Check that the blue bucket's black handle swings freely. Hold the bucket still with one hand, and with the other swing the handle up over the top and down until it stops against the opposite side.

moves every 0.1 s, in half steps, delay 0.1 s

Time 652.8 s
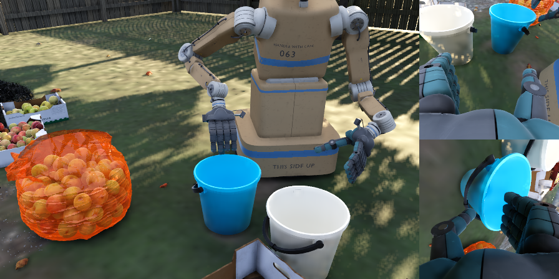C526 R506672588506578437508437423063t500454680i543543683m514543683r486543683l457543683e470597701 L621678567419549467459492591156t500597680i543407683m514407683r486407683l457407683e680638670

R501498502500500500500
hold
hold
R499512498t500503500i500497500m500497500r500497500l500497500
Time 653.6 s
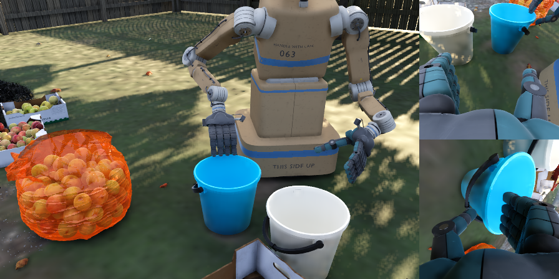C526 R506678587506578437508437423057t500457681i543539684m514539684r486539684l457539684e476604703 L621678567419549467459492591156t500597680i543407683m514407683r486407683l457407683e680638670

R501538494t500505500i500495500m500495500r500495500l500495500
R502526496t500505500i500495500m500495500r500495500l500495500
R501514497t500505500i500495500m500495500r500495500l500495500
R499504498t500506500i500495500m500495500r500495500l500495500
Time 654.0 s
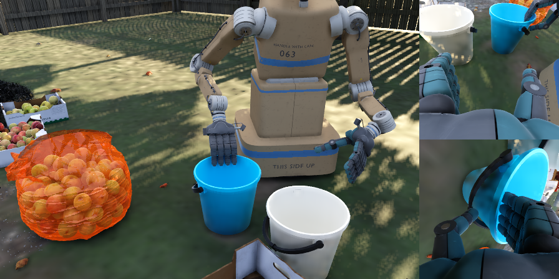C526 R506688585506577437508437423046t500462681i543533683m514533683r486533683l457533683e485612703 L621678567419549467459492591156t500597680i543407683m514407683r486407683l457407683e680638670

Rt500506500i500495500m500495500r500495500l500495500
Rt500506500i500495500m500495500r500495500l500495500
Rt500506500i500495500m500495500r500495500l500495500
Rt500505500i500495500m500495500r500495500l500495500
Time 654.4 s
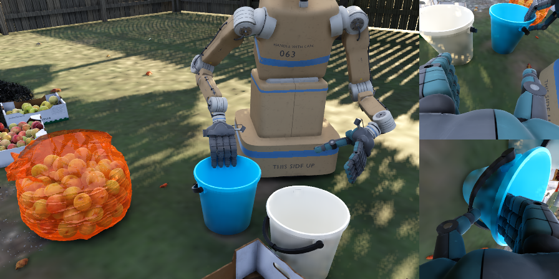C526 R506689585506578437508437423036t500467681i543528683m514528683r486528683l457528683e485612703 L621678567419549467459492591156t500597680i543407683m514407683r486407683l457407683e680638670

Rt500505500i500495500m500495500r500495500l500495500
Rt500505500i500495500m500495500r500495500l500495500
Rt500505500i500495500m500495500r500495500l500495500 Lt500505497i500495497m500495497r500495497l500495497
Rt500505500i500495500m500495500r500495500l500495500 Lt500514491i500485492m500485492r500485492l500485492
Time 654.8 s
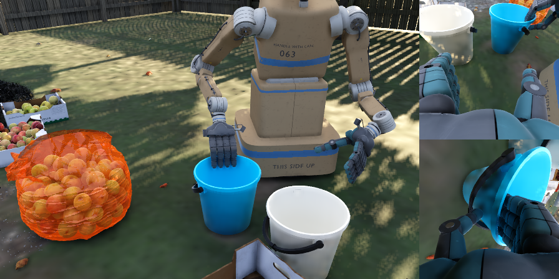C526 R506689585506578437508437423023t500473680i543522683m514522683r486522683l457522683e485612703 L621678567419549467459492591156t500597680i543407683m514407683r486407683l457407683e680638670

Rt500505500i500495500m500495500r500495500l500495500 Lt500516489i500478487m500478487r500478487l500478487
Rt500501500i500495500m500495500r500495500l500495500 Lt500519486i500478486m500478486r500478486l500478486
Ri500495500m500495500r500495500l500495500 Lt500517487i500484489m500484489r500484489l500484489
Rt500499500i500501500m500495500r500495500l500501500 Lt500514489i500491493m500491493r500491493l500491493
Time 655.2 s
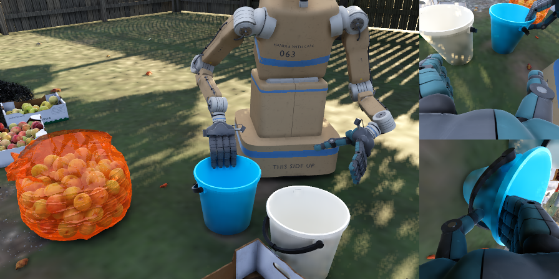C526 R506688585506578437508437423016t500475681i543517684m514517684r486517684l457517684e484612702 L621678567419549467459492591156t500612670i543385671m514385671r486385671l457385671e680638670

Rm500495500r500495500l500501500
Rm500495500r500495500
Lt500503497
Rm500494500r500494500
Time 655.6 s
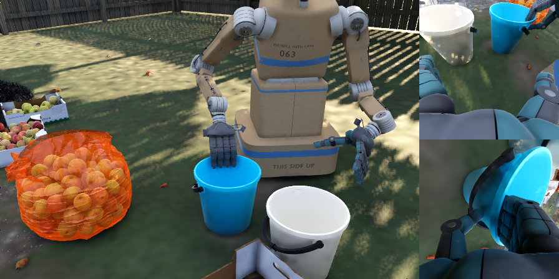C526 R506688585506578437508437423015t500474681i543515684m514515684r486515684l457515684e484612702 L621678567419549467459492591156t500622662i543379666m514379666r486379666l457379666e680638670

hold
hold
hold
Rt500505498i500498499m500498499r500498499l500498499
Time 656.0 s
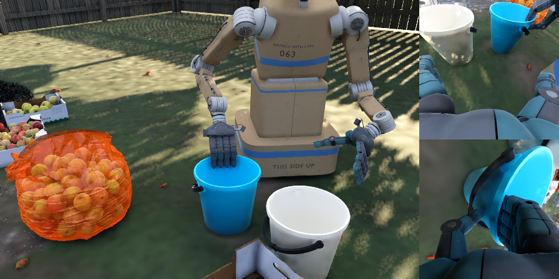C526 R506688585506578437508437423015t500474681i543515684m514515684r486515684l457515684e484612702 L621678567419549467459492591156t500623661i543379666m514379666r486379666l457379666e680638670

Rt500511496i500495498m500495498r500495498l500495498
Rt500516494i500493497m500493497r500493497l500493497
Rt500516494i500493497m500493497r500493497l500493497
hold
Rt500514495
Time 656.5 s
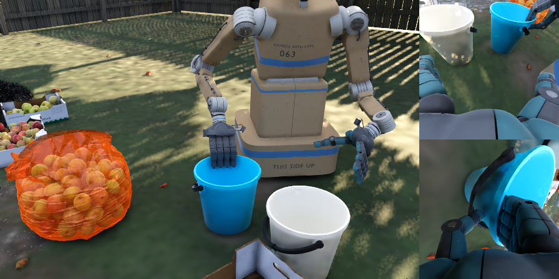C526 R506689585506578438508437422010t500477680i543513683m514513683r486513683l457513683e484612702 L621678567419549467459492591156t500623661i543379666m514379666r486379666l457379666e680638670

hold
R499480503500496500500 L501502504499502503500
R499466506500492500500 L498508508499506506500
R494454509497484499500 L496516512498508508500
